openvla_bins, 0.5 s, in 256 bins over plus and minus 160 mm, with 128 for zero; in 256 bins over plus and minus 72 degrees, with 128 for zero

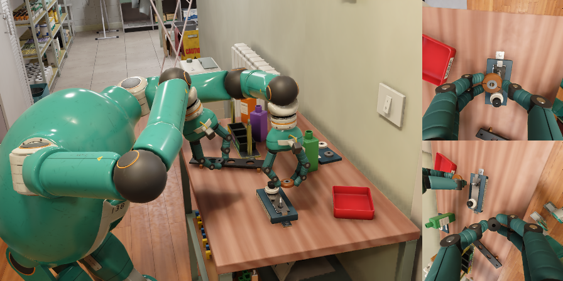R 21 47 1150, 44 75 50, -79 59 -18, 12, tips 0 -15 145, 12 14 146, -12 14 146. L 189 100 1155, 10 92 38, -97 17 -15, 28, tips 0 23 145, 12 -22 146, -12 -22 146. Base. Camera 688, -6 -91 -42

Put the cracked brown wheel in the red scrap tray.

128 128 128 128 128 128 0 128 128 128 128 128 128 128 128 128 186 115 130 110 111 104 27 128 128 128 128 128 128 128 128 128 128 128 128
